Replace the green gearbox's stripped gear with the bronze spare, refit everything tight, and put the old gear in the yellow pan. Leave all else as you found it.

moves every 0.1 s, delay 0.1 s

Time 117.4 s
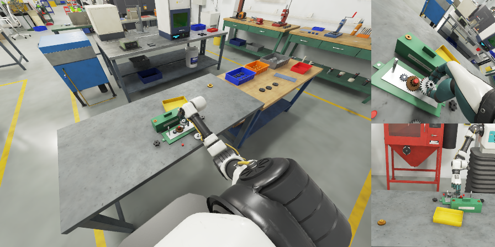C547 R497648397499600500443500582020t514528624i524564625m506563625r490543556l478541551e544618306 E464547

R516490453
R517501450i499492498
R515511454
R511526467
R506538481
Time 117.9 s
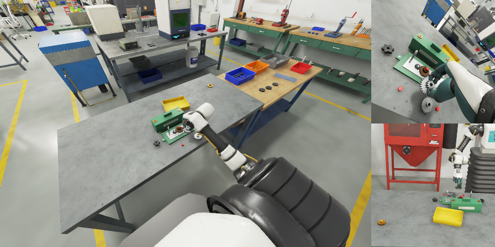C546 R504648377499600501443499582020t514529624i524564626m506563625r490543556l478541551e563620292 E464547

R502544492
R499542497
R499530499
R499518499
R500506499
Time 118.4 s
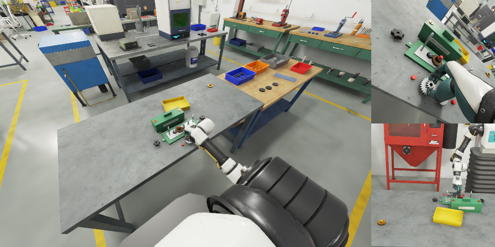C546 R506666373499600500443500582020t514529624i524564626m506563625r490543556l478541551e559624284 E464547

hold
hold
R499499500
Rt501509497i499494498m500495498
Rt500503499i500498499m500498499
R499499499t500499500i500501500m500501500
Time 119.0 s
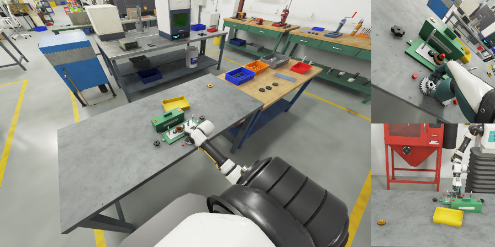C546 R506668374499600500443500582021t514528624i524565625m506563625r490543556l478541551e559625284 E464547

Rt500497500i500503500m500504500
Rt500495500i500505500m500505500
Rt501493500i500507500m500509500r500498504l500500503
Rt501496500i500505500m500506500l500499503
Rr500498507l501498506
Rl500499503
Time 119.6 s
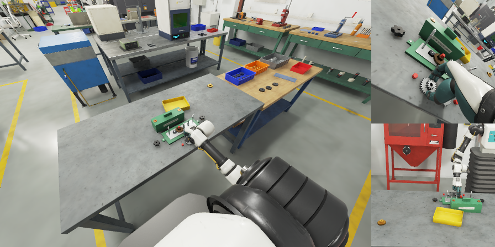C546 R506668373499600500443500582035t515521624i524572625m506572625r490541559l478541553e559625284 E464547

Rr500500503
Rr500500502l500500502
Rr500500502
hold
Rr500500502l500500502
R499495500m501500500
R499488500r500499501
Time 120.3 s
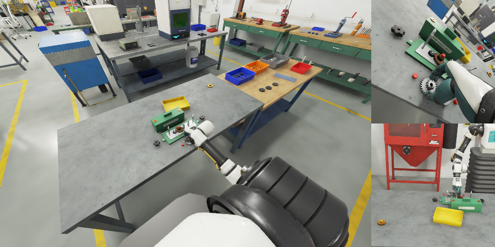C546 R506668373499600500443500582036t515521624i524572625m506572625r490541565l478540559e559625284 E464547

R496480503l501499501
R491474510
R482473521
R474476531
R468482537
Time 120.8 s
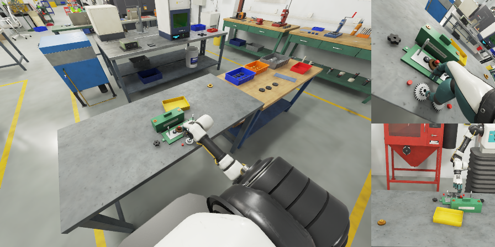C546 R501658379499600500443499582036t515521624i524572625m507572625r490540566l479539560e551624293 E464547

R467487538
R472495532
R481505521501500499500
R490511510
R497512503
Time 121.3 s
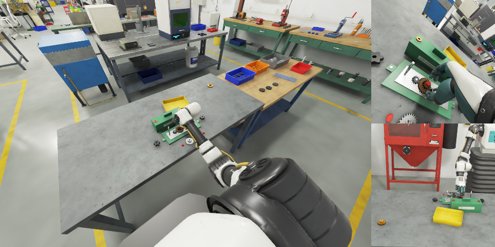C546 R489656394500600500443500582036t515521624i524572625m507572625r490540566l479539560e534621303 E464547

R500508499
R500504498
hold
hold
hold
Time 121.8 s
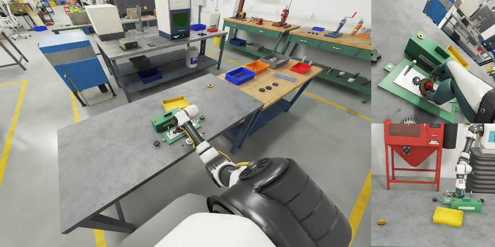C546 R489659395500600500443500582036t515521624i524572625m507572625r490540566l479539560e533622302 E464547

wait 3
R501497498
hold
R500498499
hold
hold
Rt500505500i500495500m500495500
hold
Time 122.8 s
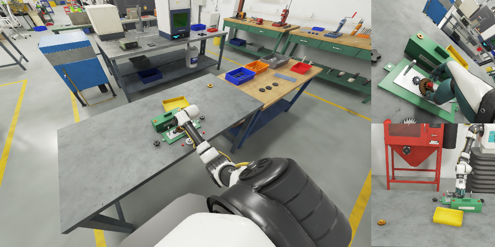C546 R489659395500600500443500582035t515522624i524572625m507572625r490540566l479539560e533622302 E464547

Ri500495500
Rt500504500i500494500m500495500
Rt500503500i500495500m500495500
Rt500503500i500494500m500495500
Rt500504500i500494500m500495500
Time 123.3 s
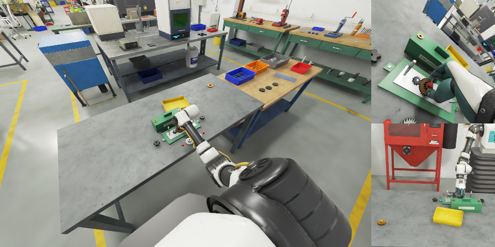C546 R489659395500600500443500582020t515528624i524563626m507563625r490540566l479539560e533622302 E464547

Rt500504500i500494500m500495500
Rt500504500i500494500m500495500
Rt500504500i500494500m500495500
Rt500504500i499499499m500495500
Rt500501500i499497499m500499500
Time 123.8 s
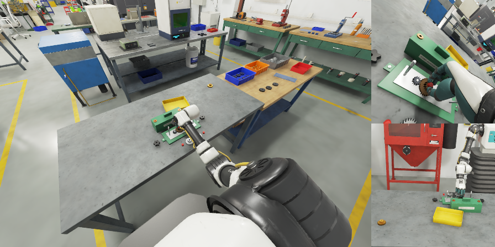C546 R489659395500600500443500582009t515533624i525557626m507557626r490540566l479539560e533622302 E464547

Rt501509498i498494498m499497498r500500499l500501499
Rt501515495i498490497m499494496r500500497l500500497
Rl501500497
Rt501515495i498489496m500493497r500500497l501500497
Rr500500497l501501497
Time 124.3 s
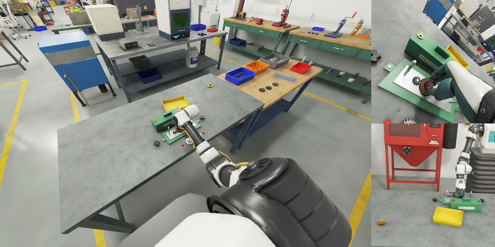C546 R489659395500600500443500582006t515535624i524556626m506556625r490540563l479539557e533622302 E464547

Rr500500497
Rr500500497l500500498
Rt502515495m499493497r500500497l500500498
hold
R500497498
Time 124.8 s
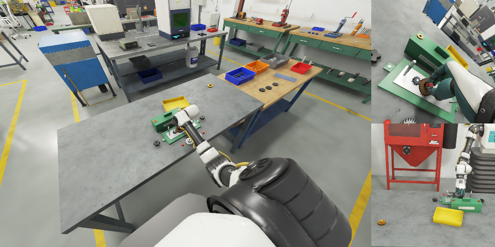C546 R489659395500600500443500582006t515534624i525555626m506555625r491540559l479540553e533622302 E464547

R500495498r500501498l500501498
R500494499
R500493499t503516494i497489496m500492496
R500492499t503519493i497488495m500491495r499501499l500501499
R500491499t503521492i496487495m499490495r499502499
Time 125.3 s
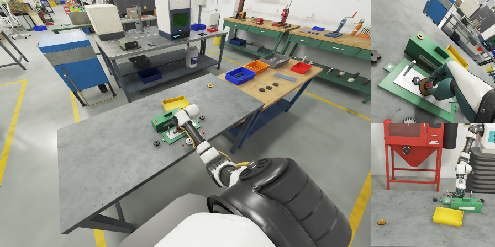C547 R489658395500600501443500582005t515535624i525555626m506555625r490541557l479541551e534622302 E464547

R500494498t502514495i497490496m499493497
hold
R499497499m500494497r500501500
hold
hold
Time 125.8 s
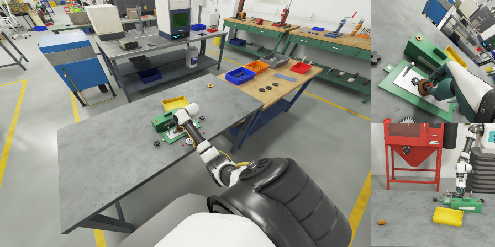C546 R489657395500600500443500582005t515535624i525555626m506555625r490543556l478542551e534622303 E464547

hold
R500493496t502513496i497491497m500495498
R500489493t502511497i497492497m500496498
R500492482t501510497
R499499469i498492497m500497498
R499508458t501510498m500497499
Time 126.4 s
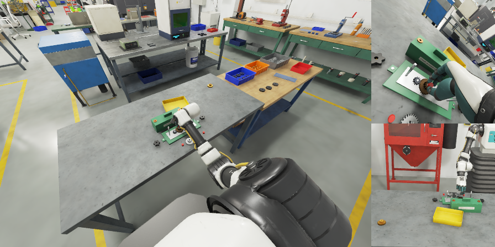C546 R489655388500600501443500582006t515534624i524555626m506555625r490543556l478542551e536624298 E464547

R500513453t501509497i499493498
R500518451t501511497
R500520453i498492497m500496498
R499523460t501510497
R499523471499500500500t501508497i498493497m500497498
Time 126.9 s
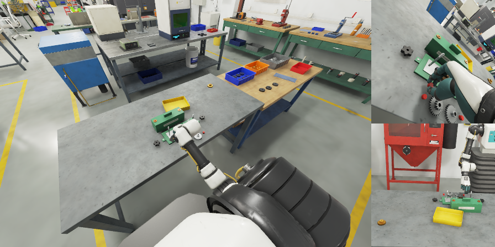C546 R489664367500600501443499582006t515534624i525555626m506555625r490543556l478542551e539631278 E464547

R499519484
R500514494i498494498m501498499
hold
R499502500
R499499499
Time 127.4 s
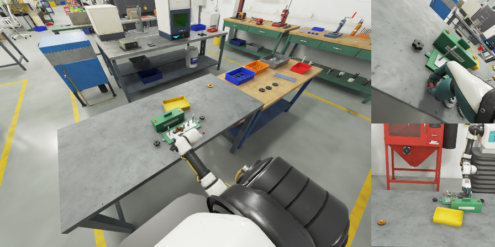C546 R489670363500600500443500582007t515534624i524555626m507556625r490543556l478542551e539631273 E464547

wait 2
Rt501504499i499497499m500498499
Rt500499500i500499500m500499500
Rt500498500i500502500m500502500
Rt500496500i500504500m500505500
Rt500493500i501512499m500511500r500499502l500499501
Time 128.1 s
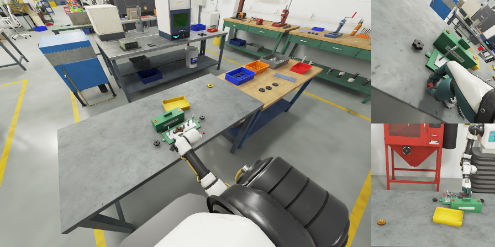C546 R489670363500600500443500582010t515531624i524556626m507557625r490543556l478542551e539632273 E464547

Ri499511499r500499504l501497503
Rt500499500i499507499m500506500l500498505
Ri499501500m500501500r500499507
Rr500499505l500500502
Rr500499505l500501503
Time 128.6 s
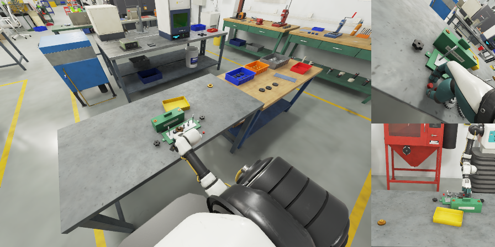C546 R489670363500600500443500582024t515527624i524567625m507566625r490541562l478539556e539632273 E464547

Rr500500502
hold
Rr500500501l501500501
hold
hold
R499499500l500499501
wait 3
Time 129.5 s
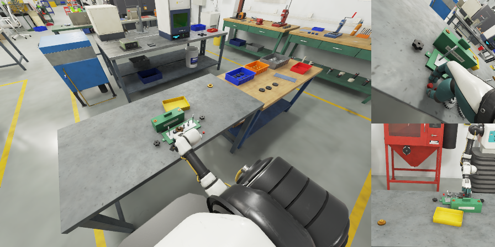C546 R488670363500600500443500582023t515528624i524566625m507566625r490540566l479539559e538631273 E464547

R499491499t500492500i500507500m500508500
R499482500
R499467501
R499458504
R499458516
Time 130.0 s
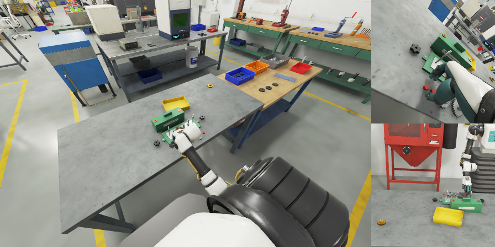C546 R488659364500600500443500582038t515520624i524573625m507574625r490540566l478539559e539631276 E464547

R499466530
R499480545
R499492554
R499503554
R499510549
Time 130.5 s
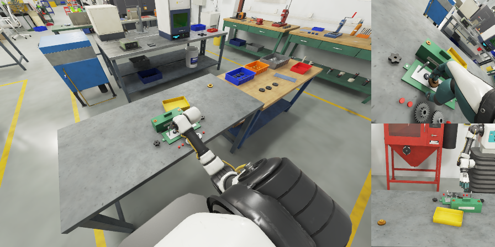C546 R488651385500600499443501582038t515520624i524573625m507574625r490540566l478539559e536624297 E464547

R499519534
R499525518
R499524505
R500517500
R500508498
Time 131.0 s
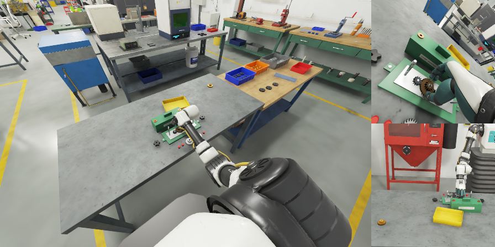C546 R489662395500600499443500582038t515520624i524573625m507574625r490540566l478539559e533622302 E464547

R500503498
hold
hold
hold
Rt500505500i500495500m499495500
hold
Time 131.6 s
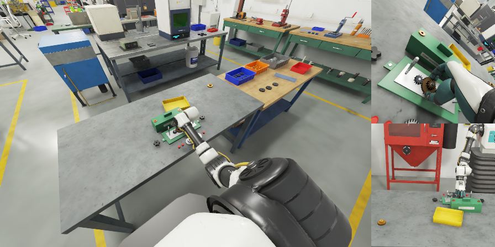C546 R489663395500600500443500582037t515521624i524572625m507573625r490540566l478539559e533622302 E464547

Ri500495500m500495500
Rt500504500i500494500m500495500
Rt500503500i500495500m500495500
Rt500503500i500494500m500495500
Rt500501500i500499500m500495500
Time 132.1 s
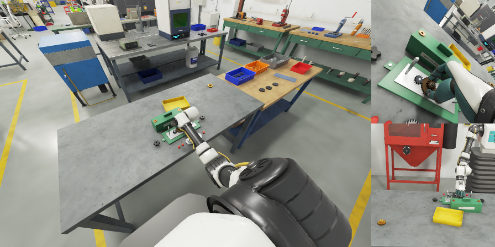C546 R489663395500600500443500582023t515526624i524564626m506565626r490540566l478539559e533622302 E464547

Rt500502499i500498499m500499499
Rt501508498i499496498m500497498r500500498l500500499
Rt501513497i499493498m500496498r500500497l501500497
Rt501510498i499495499m500496499
Ri499495499r500500497l501501497
Rr500500497l501501498
Ri499494498m500496498l501501498
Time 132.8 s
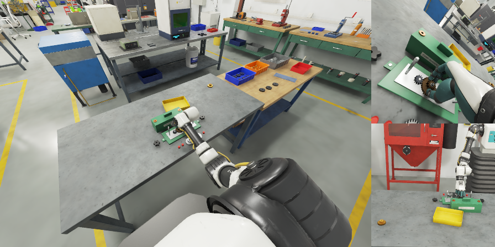C546 R489663395500600500443500582022t515527624i524564625m506564625r490540563l479539556e533622302 E464547

Rr500500497l500500498
Rt501510498l500500498
Rr500500497l500500498
Rm500496499r500501497l500501498
R500497499t501511497
Rm500495498l500501499
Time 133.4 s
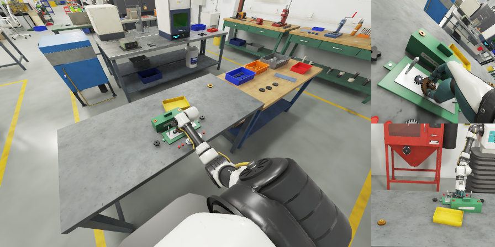C546 R489663395500600500443500582021t515527624i524564625m506564625r490541557l479541552e533622302 E464547

Rr499501499l500501499
Rt501511497i499493498
hold
R500496498t501512497r500501499
R500492498t501513497
R500486499m499494498r500501499
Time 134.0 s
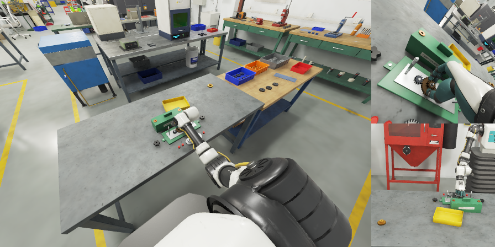C546 R489663395500600500443500582021t515528624i524564625m507564625r490542556l478542551e533622302 E464547

R500482499
R500479499
R500476499
R501473499
R509469499
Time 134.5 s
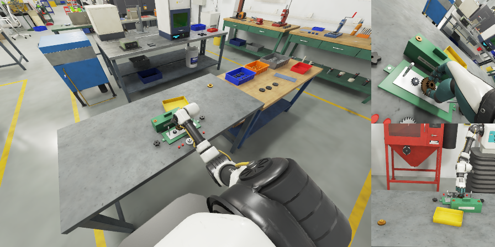C546 R489654395500600500443500582021t515528624i524564625m506564625r490543556l478542551e534621304 E464547

R521466500
R538474502
R550485503
R557494504500500500500
R559496504
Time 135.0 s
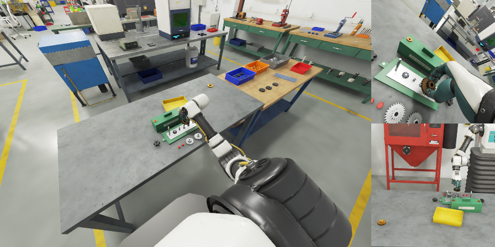C546 R505643396500600500443500582021t515528624i524564625m506564625r490543556l478542551e556614307 E464547

R558497504
R557498503
R555503503
R551510503
R536524503
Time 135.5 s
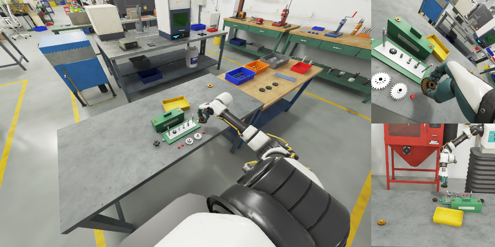C546 R533644398500600500443500582021t515528624i524564625m506564625r490543556l478542551e584595306 E464547

R522537502
R508546500
R502545499
R499533499
R499520498
